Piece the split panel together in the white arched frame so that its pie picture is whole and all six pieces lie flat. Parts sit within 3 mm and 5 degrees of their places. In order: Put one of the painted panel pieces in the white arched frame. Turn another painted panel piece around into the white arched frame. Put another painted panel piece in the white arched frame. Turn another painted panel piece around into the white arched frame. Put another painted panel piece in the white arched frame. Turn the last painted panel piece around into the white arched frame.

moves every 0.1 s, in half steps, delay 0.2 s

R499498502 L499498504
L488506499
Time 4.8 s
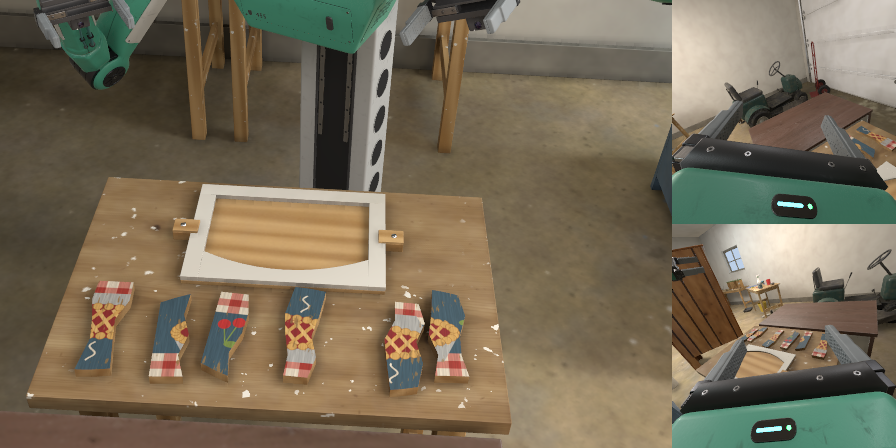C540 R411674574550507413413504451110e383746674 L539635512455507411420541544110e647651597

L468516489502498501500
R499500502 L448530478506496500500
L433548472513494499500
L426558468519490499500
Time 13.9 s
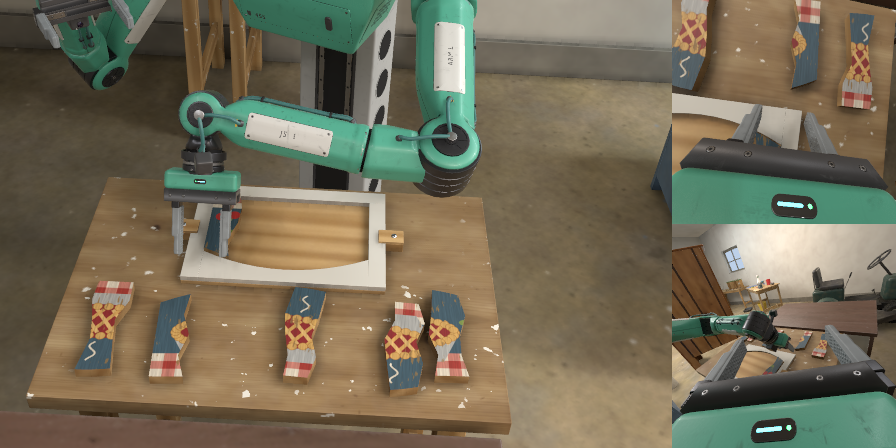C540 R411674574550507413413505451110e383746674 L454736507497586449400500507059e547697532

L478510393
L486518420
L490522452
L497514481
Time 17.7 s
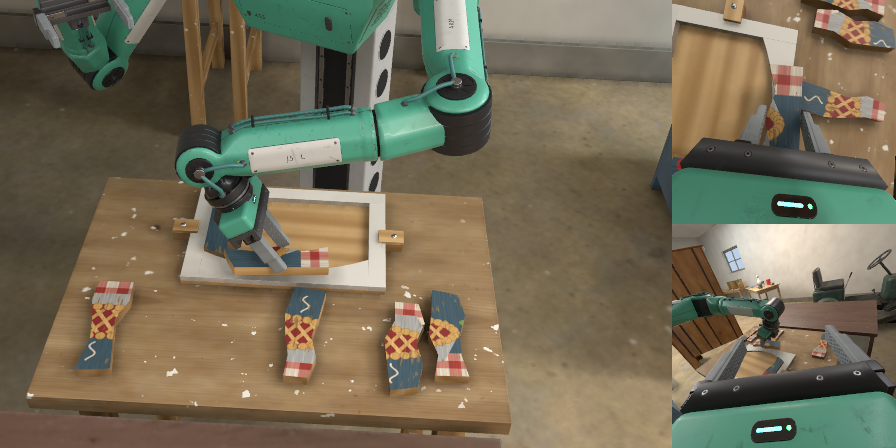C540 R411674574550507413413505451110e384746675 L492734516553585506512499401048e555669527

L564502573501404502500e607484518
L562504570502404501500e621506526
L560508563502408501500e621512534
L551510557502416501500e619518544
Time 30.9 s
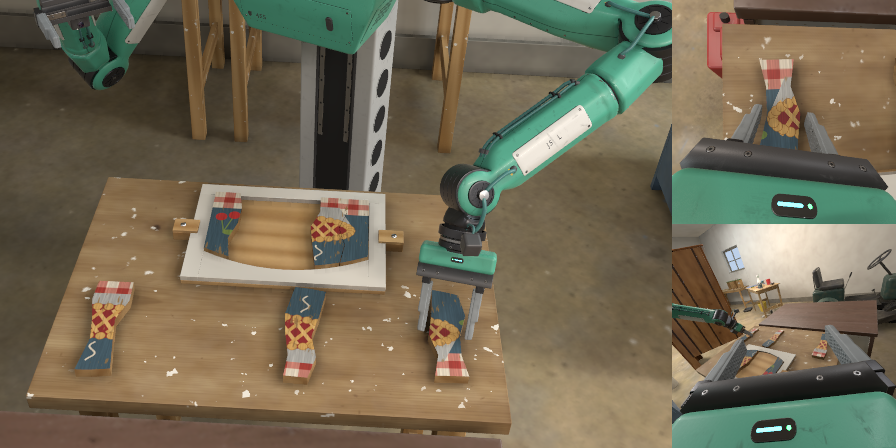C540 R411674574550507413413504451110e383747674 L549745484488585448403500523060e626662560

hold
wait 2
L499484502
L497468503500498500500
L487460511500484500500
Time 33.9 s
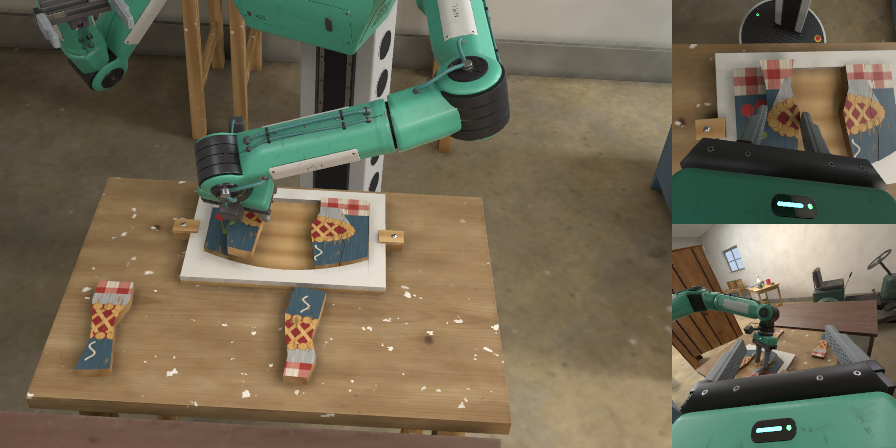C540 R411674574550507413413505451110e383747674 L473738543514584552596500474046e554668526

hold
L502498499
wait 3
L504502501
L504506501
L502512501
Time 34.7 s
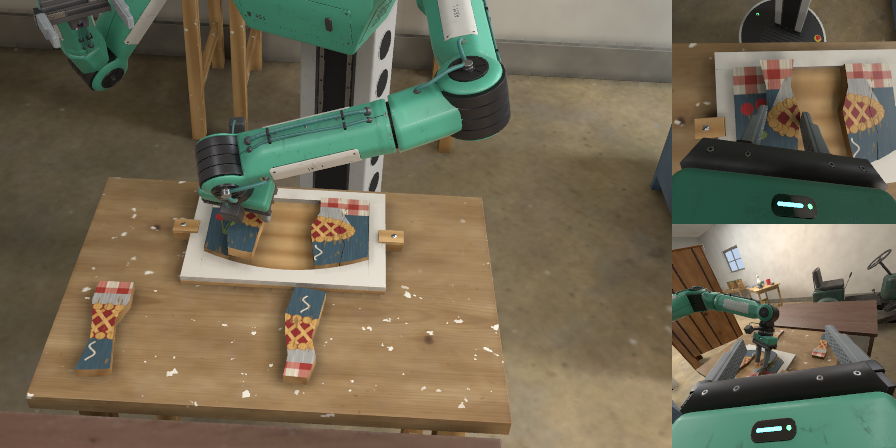C540 R411674574550507413413505451110e383747674 L473738543514584552596500473046e554668526

L502514501
L501512502
L501508502
hold
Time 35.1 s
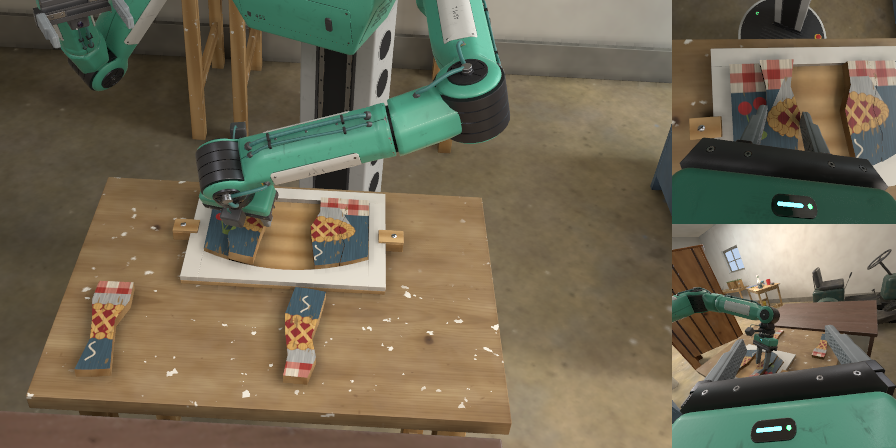C540 R411674574550507413413505451110e383747674 L473741542514584552596500473046e554669526

L501500502500500500510
L501498502500500500508
hold
hold
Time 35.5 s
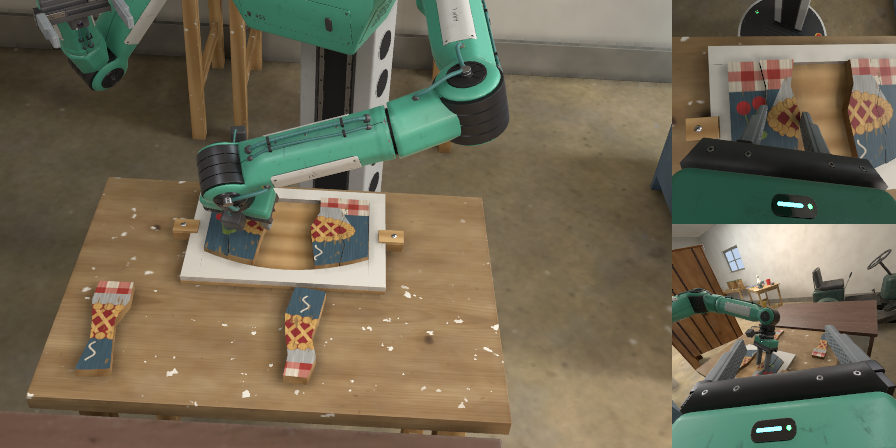C540 R411674574550507413413505451110e383747674 L473742543514584552596500473056e554670526

hold
L500500500
hold
hold
hold
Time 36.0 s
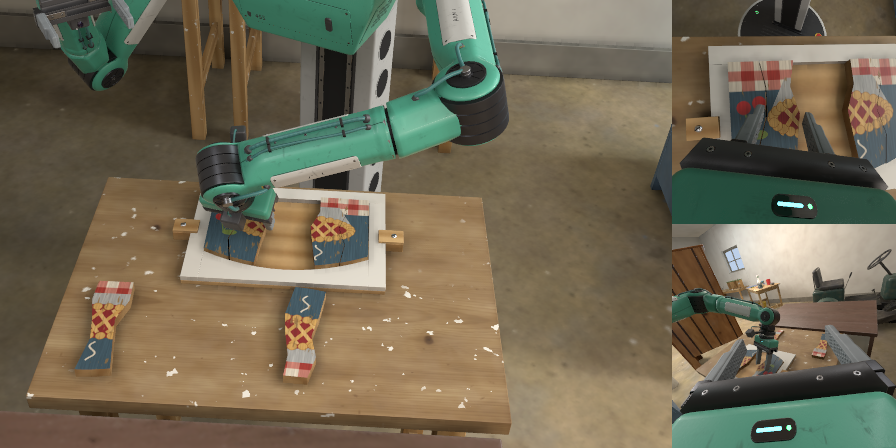C540 R411674574550507413413505451110e383747674 L473742542514584552596500473054e554670526

L501486502
L500472500500504500500
L492468490500520500500
L482470475500538500500e436484500
Re501498502 L466480456502564499500e400486505
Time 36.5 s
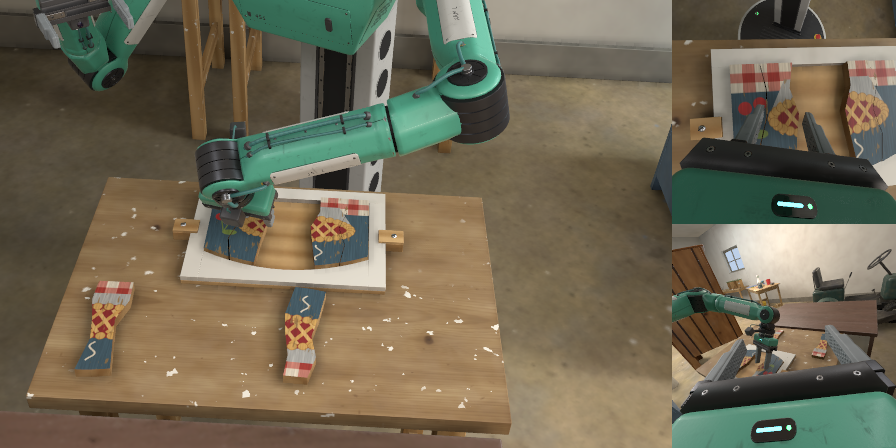C540 R411674574550507413413505451110e383747674 L473739542516584551595500470054e552668526

L457490443502584499500e375492513
Re496504493 L450496437501592496500e368490523
L449492433499594496497e369468534
L450494431499596498500e378470538
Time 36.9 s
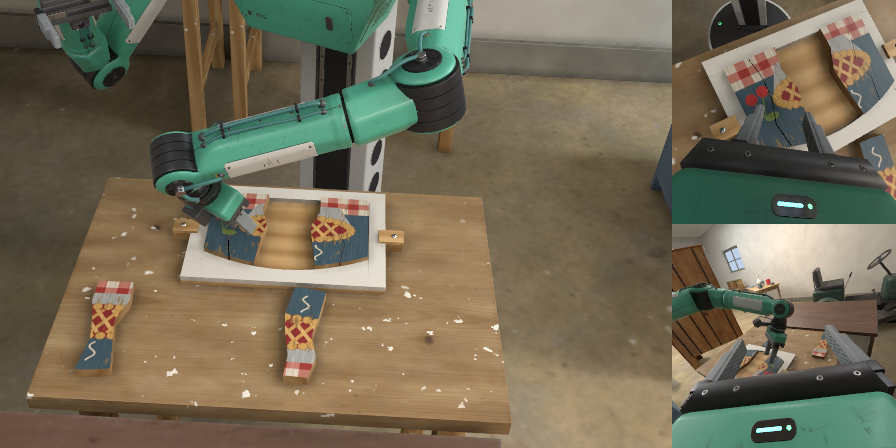C540 R411674574550507413413505451110e383747673 L465736531540583538568501427054e528665529

L447498428499596498500e401488540
L443500425499596498500e416496538
L443502427499596498500e440494532
L439502426499596498500e454494527
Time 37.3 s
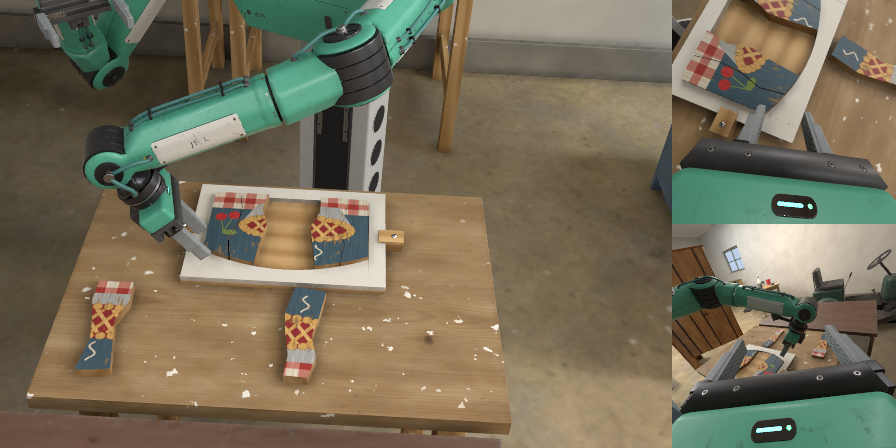C540 R411674574550507413413505451110e384746674 L454735518556582507511501401051e509661536

L436502427496596499500e466494518
L434504429496596499500e485496510
L431506430498596499500e497494503
L434508435498592499500
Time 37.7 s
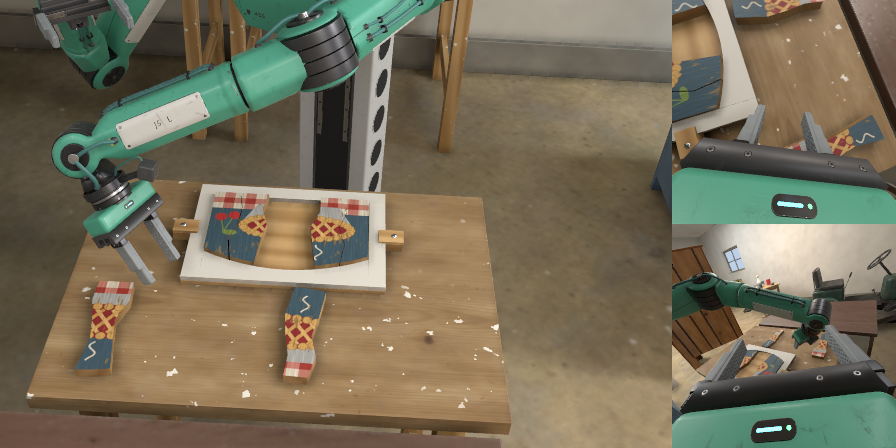C540 R411674574550507413413505451110e383747674 L438736500545581463435501424051e498659542

L441510443496584501500
L457520460498562501500
L475522477499536502500
L490514491499516502500
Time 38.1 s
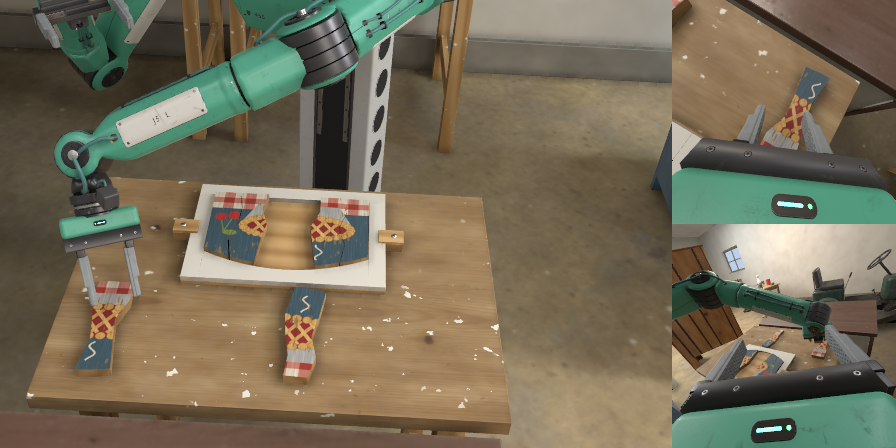C540 R411674574550507413413505451110e383746674 L425738488517581443404501473051e500659541

hold
hold
hold
hold
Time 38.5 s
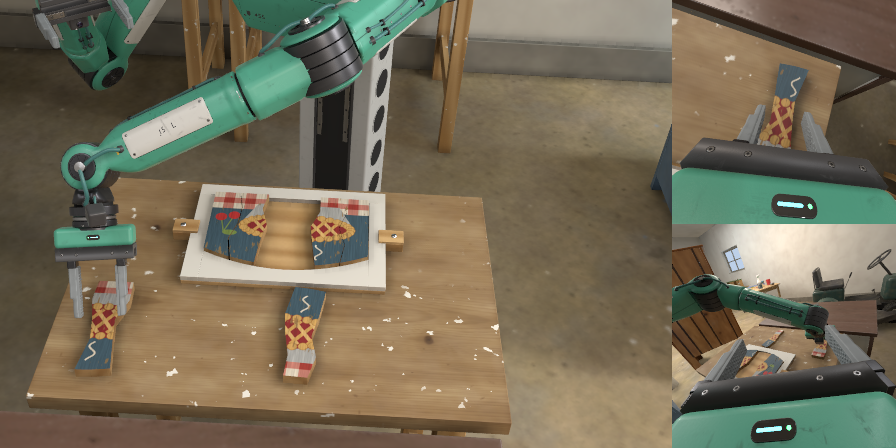C540 R411674574550507413413505451110e383746674 L421742485507581441401500489051e501661540

hold
L502508501
L502516499
L504518501
L504514501
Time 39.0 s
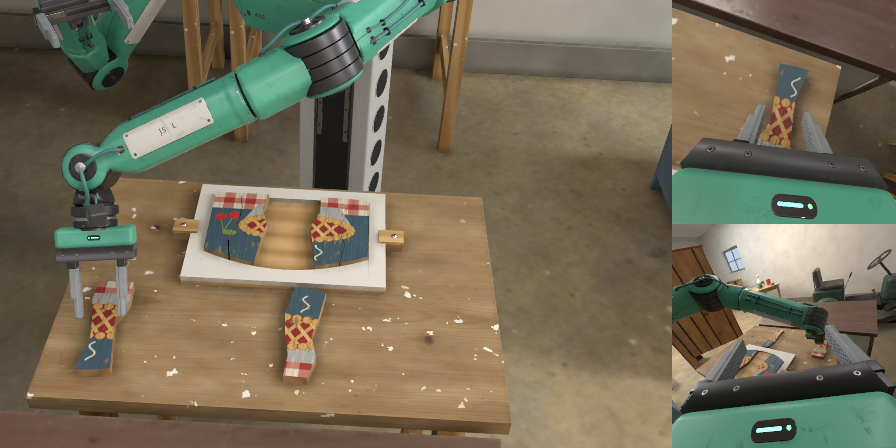C540 R411674574550507413413505451110e383746674 L421743485507580441401500489051e501663540

hold
L501500502
L501498502500502500472
hold
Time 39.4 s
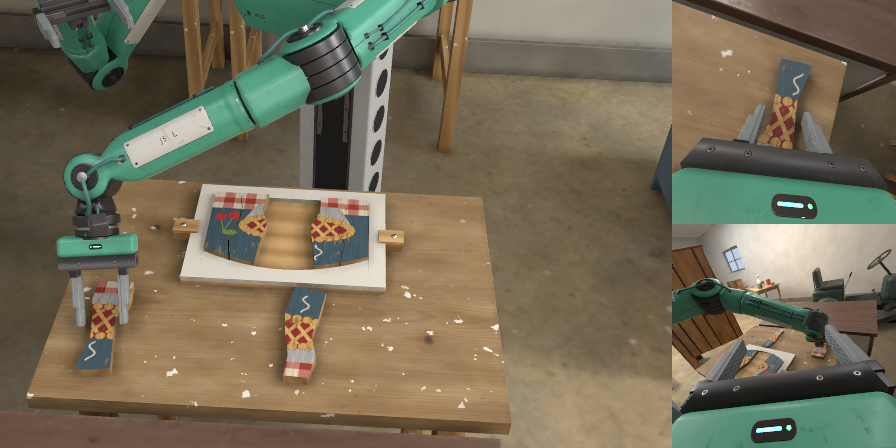C540 R411674574550507413413505451110e383746674 L421746485507580441401500489051e500664540

hold
hold
hold
hold
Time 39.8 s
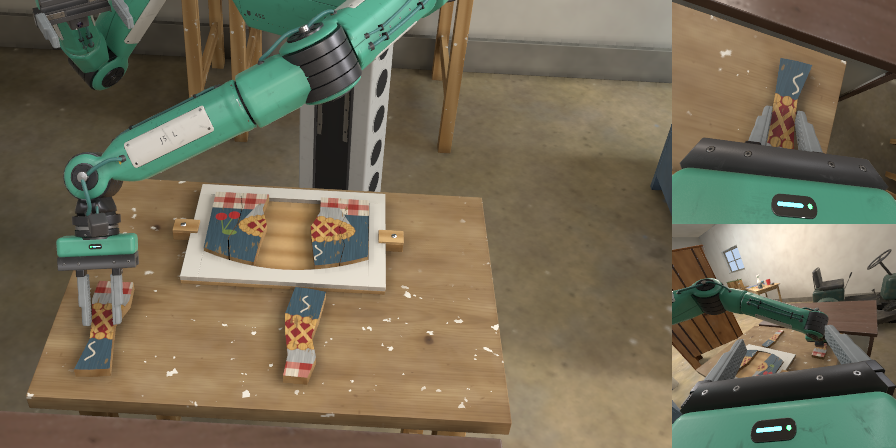C540 R411674574550507413413505451110e383746674 L421746485506580441401500490033e500664540

L504484501
L507470504e501480498
L523458516
L543456532
L569464551
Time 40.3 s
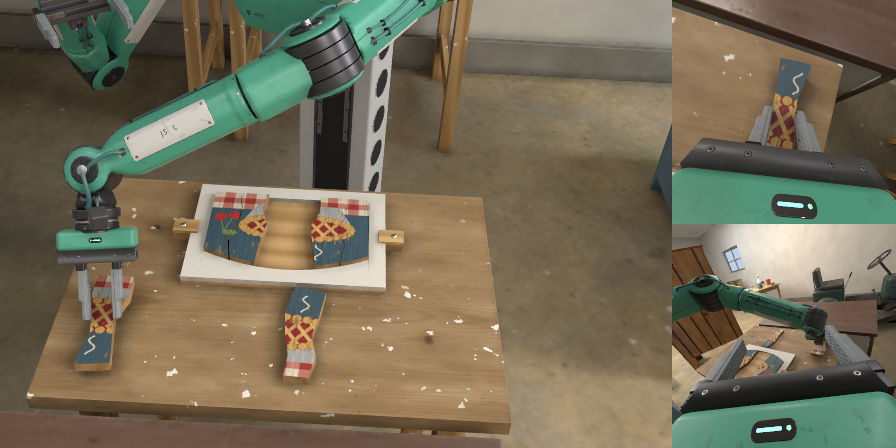C540 R411674574550507413413505451110e384746675 L423741486506580441401500490033e503658539

L590476565e575444474
L597484571e575446481
L599488573
L599490573501500498500
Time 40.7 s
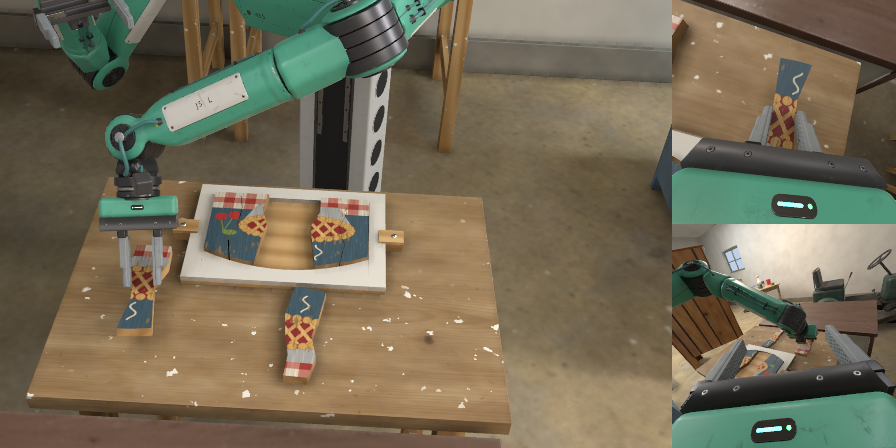C540 R411674574550507414413505450110e383747674 L441735499506580441400500490033e520646533

L599494573
L599496573e564474494
L601498574e563476496
L599498573e559486497
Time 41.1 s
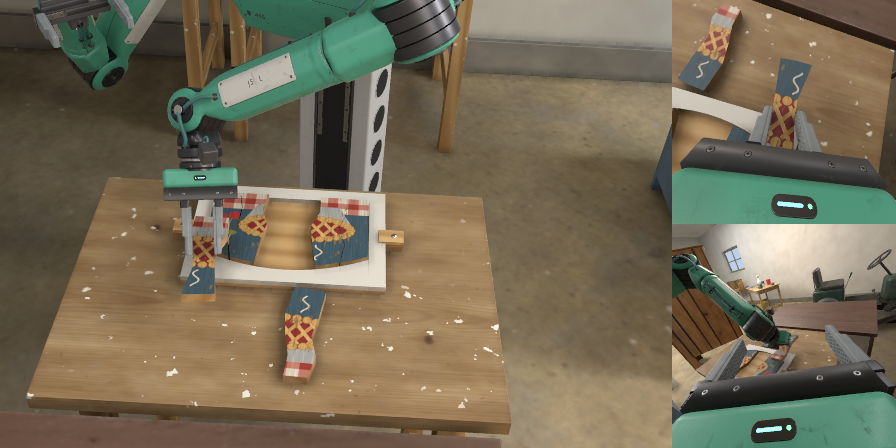C540 R411674574550507414413505451110e383747674 L462733515506580440400500490033e536638531

L601502574e570508492
L597508573e575530489
L592514568500502500500
L566520548
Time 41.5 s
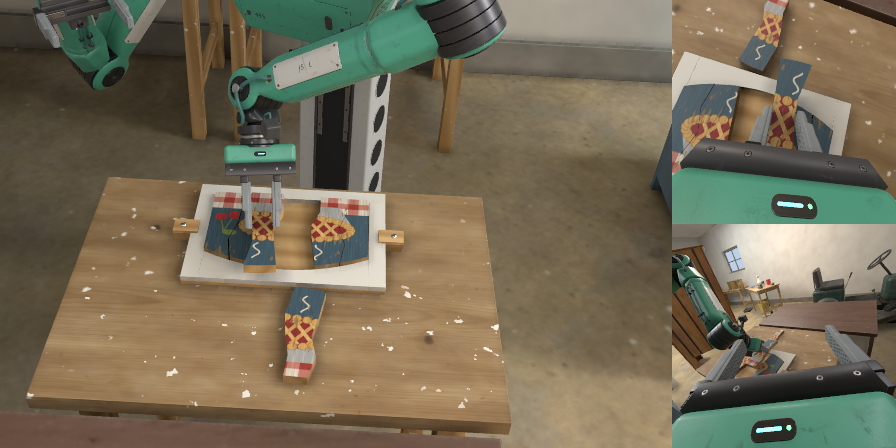C540 R411674574550507414413505450110e383747674 L484734531506580441400500490033e551639529

L539526531e518538494
L517520515e510532494
Le502512499
hold
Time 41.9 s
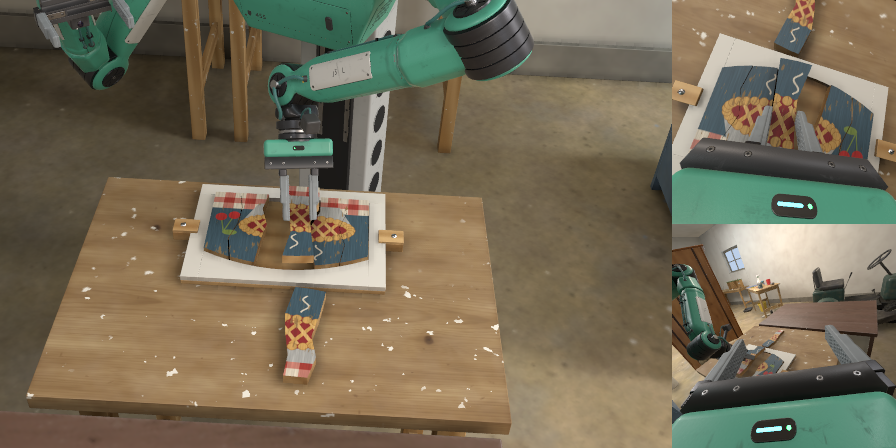C540 R411674574550507413413505451110e383746674 L494738538505580440400500491033e557645528

hold
hold
L499502502
L499506502
L501512502
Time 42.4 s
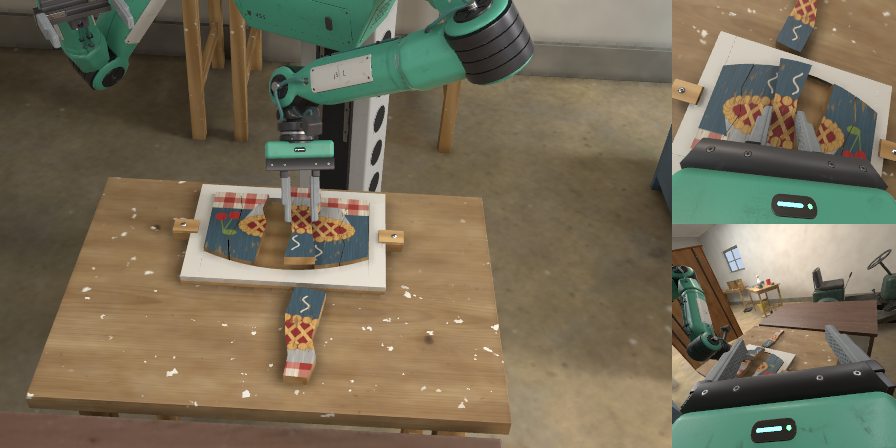C540 R411674574550507413413505451110e383747674 L494739538505580440400500491033e557646528

L501514502
L501512502e499516498
L501508502e502524499
L504502501e513526499
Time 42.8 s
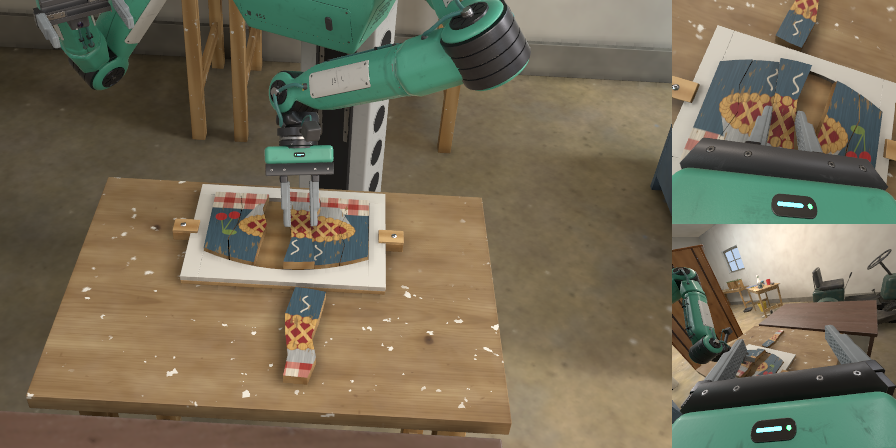C540 R411674574550507413413505451110e383747674 L494741538505580440400500491033e556647528

L504500499e515522500
L504500501e508514500
hold
L499498502501500498500
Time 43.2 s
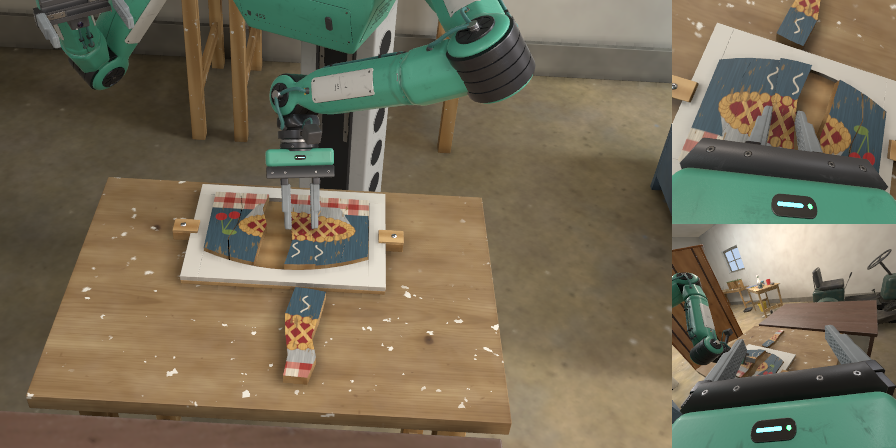C540 R411674574550507413413505451110e383746674 L494742538505580440400500491033e559653527

L499498502501500498510
L500498500500500500508
hold
hold
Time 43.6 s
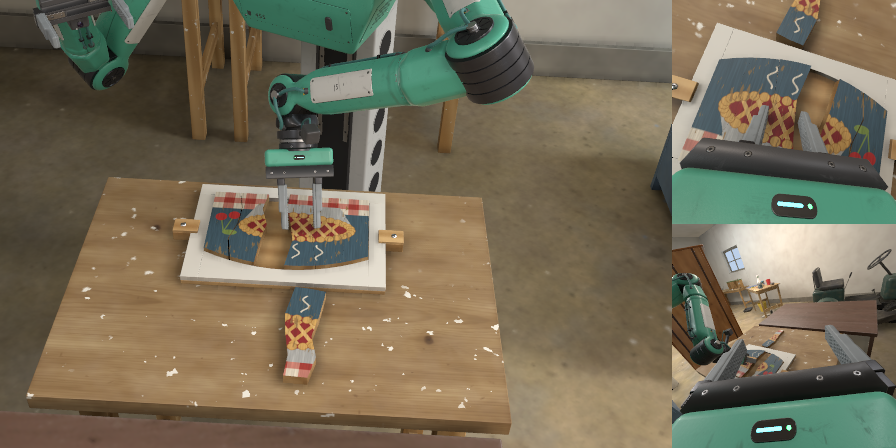C540 R411674574550507413413505451110e383747674 L494742538506580441400501491041e558652527

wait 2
L501486502
L501472496500500500503
L502466469500502500500
L504468439502506501513
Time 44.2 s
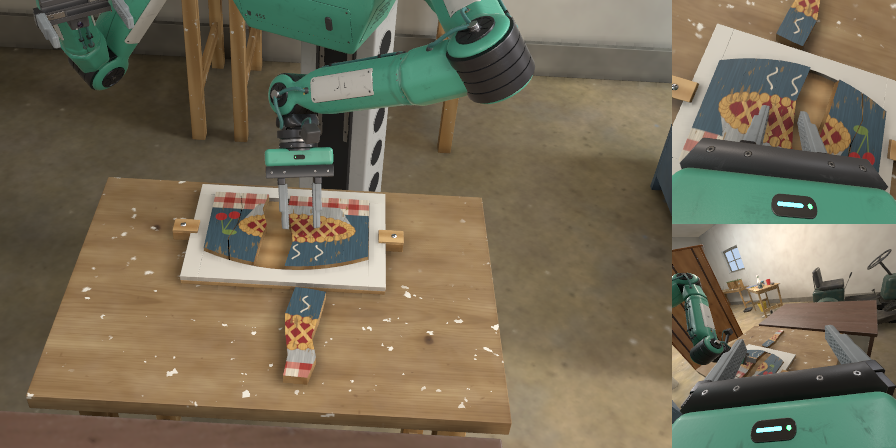C540 R411674574550507413413505451110e383747674 L494741538506580441400501491041e559652527

L504478408504510501500
L503490385504512501504
L503498377504512501500e557514511
L503504377504514501500e547526508
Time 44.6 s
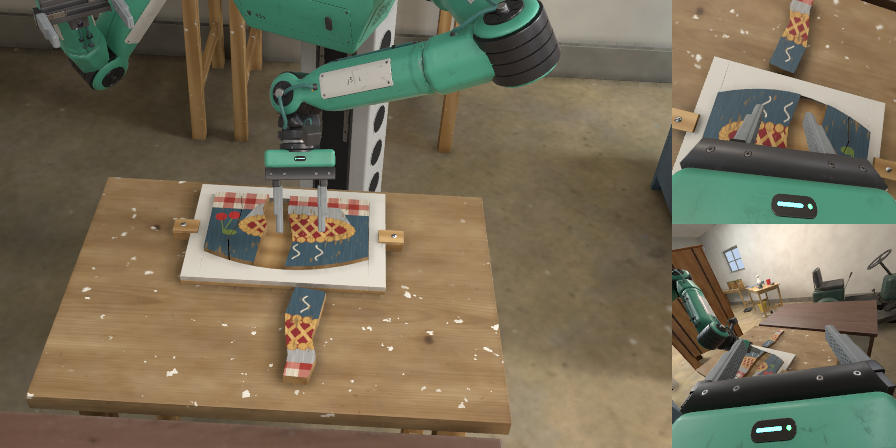C540 R411674574550507413413505451110e383747674 L494735522503581442400501497060e572646530

L505510377504514501500
L505514388504512501500
L501522416502510501500
L501526451500506500500
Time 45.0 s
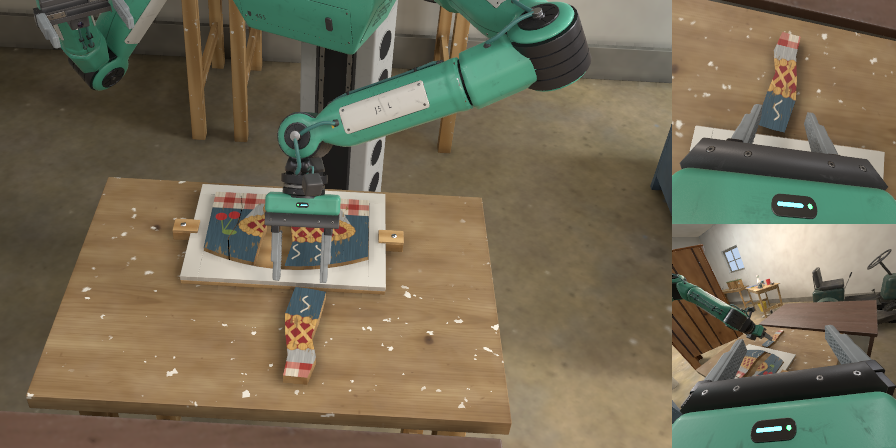C540 R411674574550507413413505451110e383747674 L494736497497583445400500505060e579649531

L501516480
hold
hold
hold
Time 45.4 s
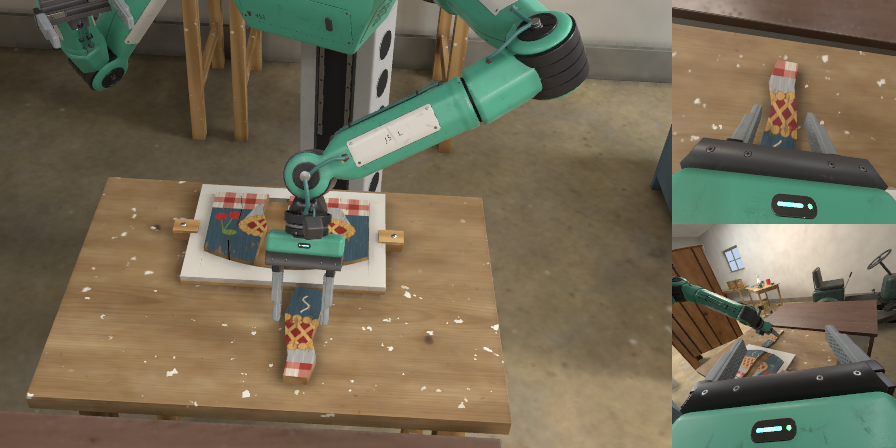C540 R411674574550507413413505451110e383747674 L495741484495584446401500510060e579652531

L499500502
hold
hold
L497498503
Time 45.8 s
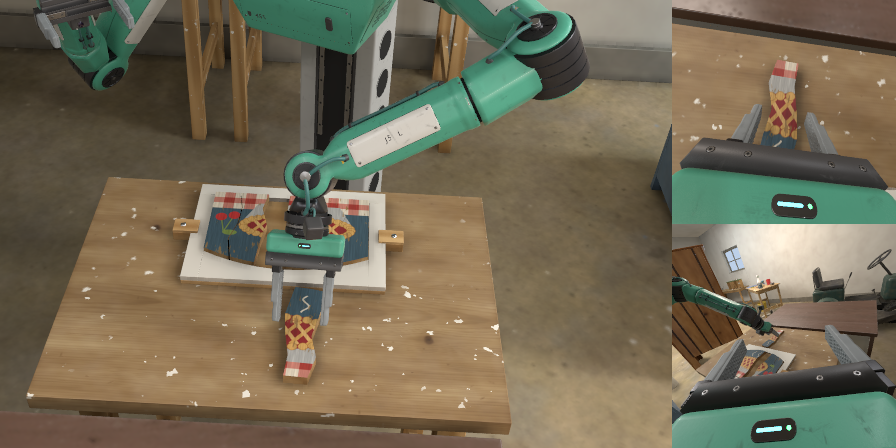C540 R411674574550507413413505451110e383747674 L494741484495584446401500510060e579652531

hold
hold
L502498501
hold
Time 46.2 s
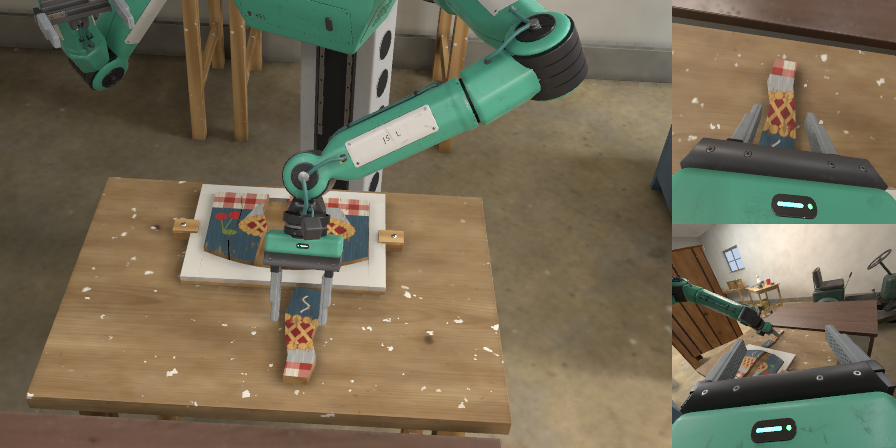C540 R411674574550507413413505451110e383747674 L494741484495584446401500510060e578652530

L501504502502502501500
L501512502
L502516501
L502516501
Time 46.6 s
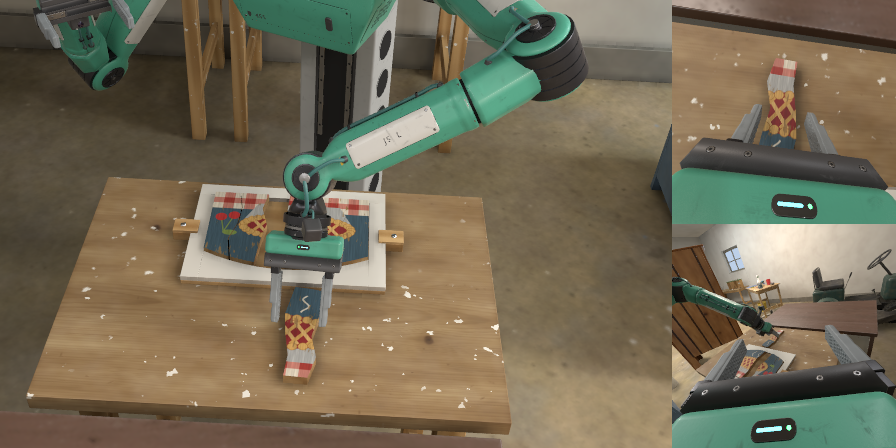C540 R411674574550507413413505451110e383747674 L494742484494584447401500511060e578653530

L501512502
hold
hold
L499496502500500500474
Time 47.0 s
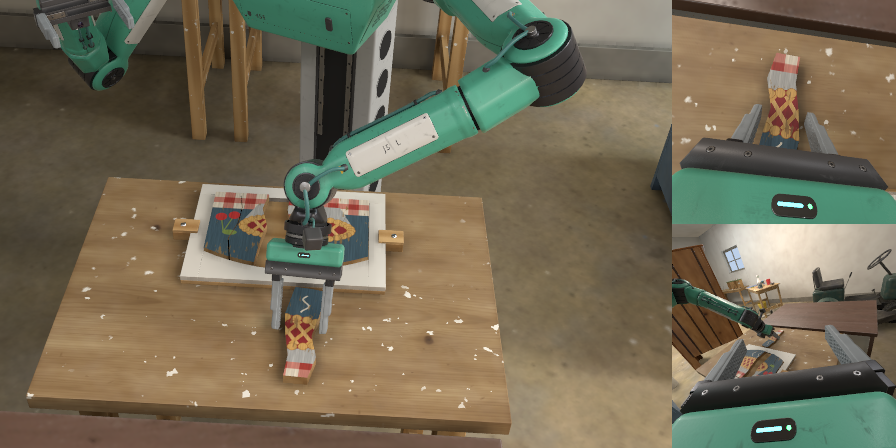C540 R411674574550507413413505451110e383747674 L494746484494584447401500511060e578655530

hold
hold
hold
hold
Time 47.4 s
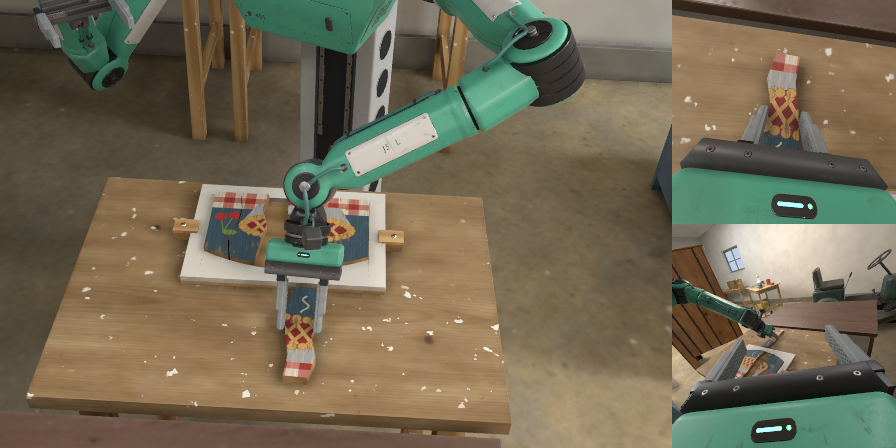C540 R411674574550507413413505451110e383747674 L494746484494584447401500511044e578655530

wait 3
L503496503
hold
hold
L500498500
hold
L499496502
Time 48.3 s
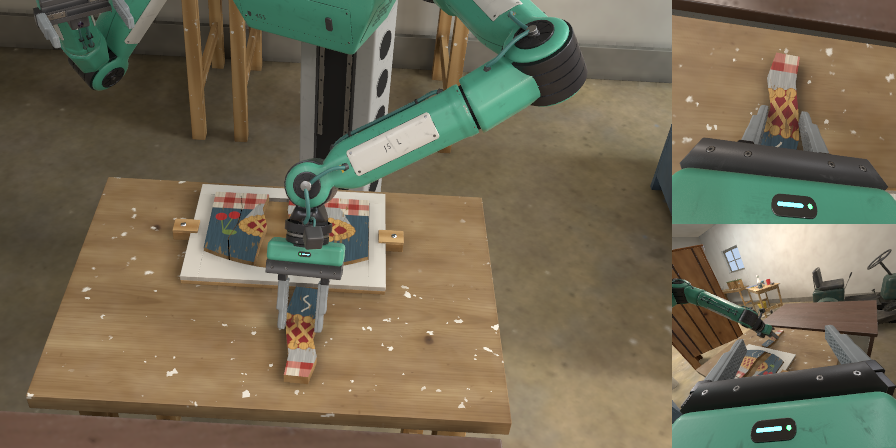C540 R411674574550507413413505451110e383747674 L495745484494584447401500511044e578655530

L501484502
L501470504499496502500
L498462514499480502500e484478498
L494460523500462500500
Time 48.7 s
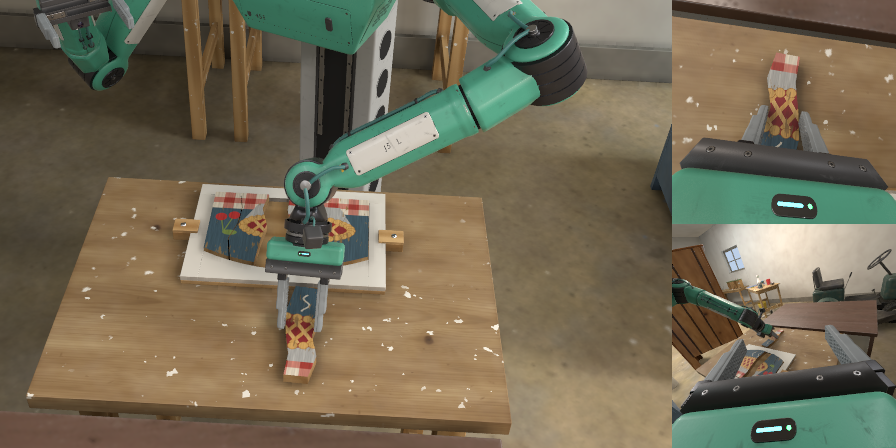C540 R411674574550507413413505451110e383747674 L495743484494584447401500510044e579653531

L490466537499436498500
L489476551501414498500
L489484557500404500500e405504485
L491488558498404499500
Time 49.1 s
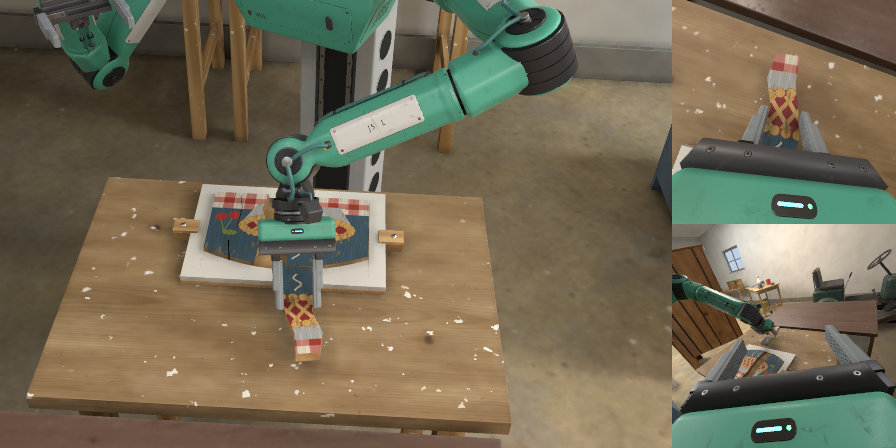C540 R411674574550507413413505451110e383746674 L493736490514584448404500473044e567651528

L491490558498404499500
L491492560500402500500
L493494558502404501500e449526497
L493496560502404501500e461508500
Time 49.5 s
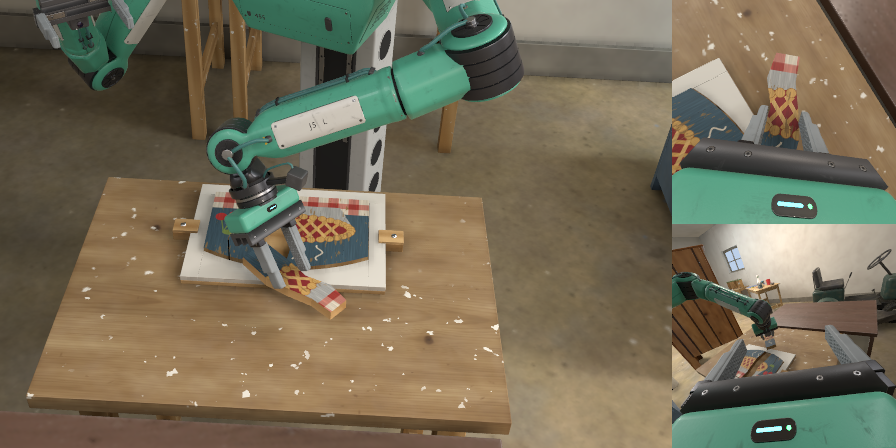C540 R411674574550507413413505451110e383747674 L491734501543584467440499420044e554653527

L493496560500406500500e473498501
L491496560500404500500e494506500
L491498560499406502500e517518498
L492500562499404502500e538524498
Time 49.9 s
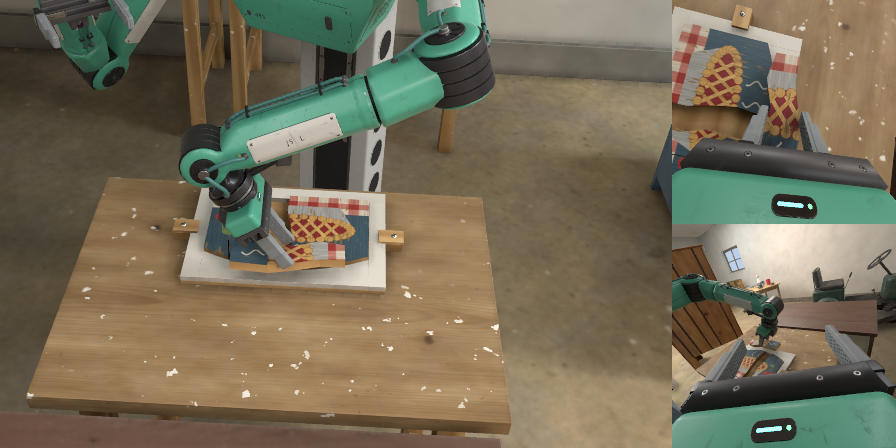C540 R411674574550507413413505451110e383747674 L489733516554584510518500402044e546655527

L492502562499404502500e550520499
L490502561501404502500e560514501
Re499502498 L489506559501406502500e575526505
L490510555499412502500
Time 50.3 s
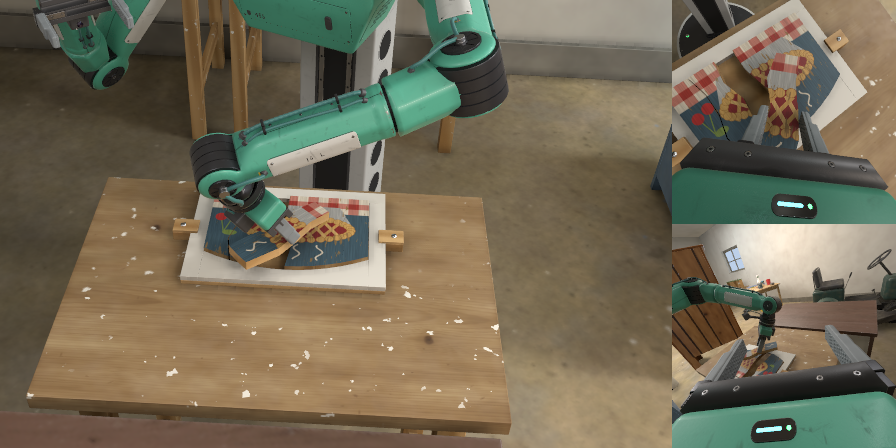C540 R411674574550507413413505451110e383747674 L486733529533584543579500439044e557659526

L494520540499438502500
L498526524501464502500
L497516510499486502500
hold
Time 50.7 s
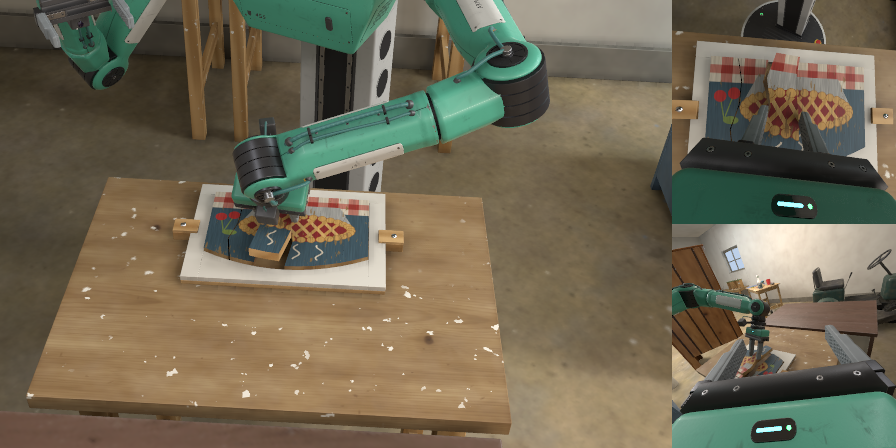C540 R411674574550507413413504451110e383746674 L484736539505584554600501491044e570664528

L501500502500500500500
hold
hold
L502502501
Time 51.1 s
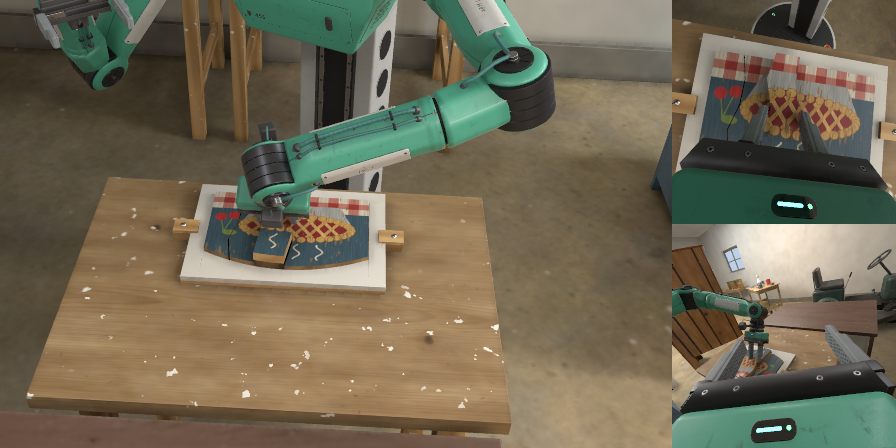C540 R411674574550507413413505451110e383746674 L484738540502584555600501494044e570664528

L502506501
L502512501
L501516502
L501512502
